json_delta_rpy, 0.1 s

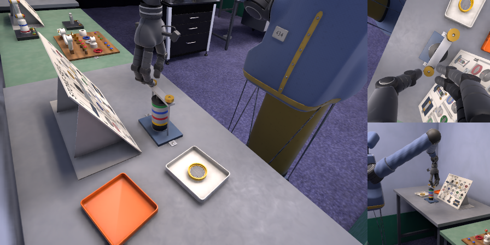R 681 -120 1009, -1 0 -100, 87 49 -1, 30, tips 0 -27 177, 15 26 178, -15 26 178. Base. Camera 968 431 1347, -47 -60 -65, -82 56 8

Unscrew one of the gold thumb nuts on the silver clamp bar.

{"arm": {"position": {"x": 0.0, "y": -0.4, "z": -0.9}}}
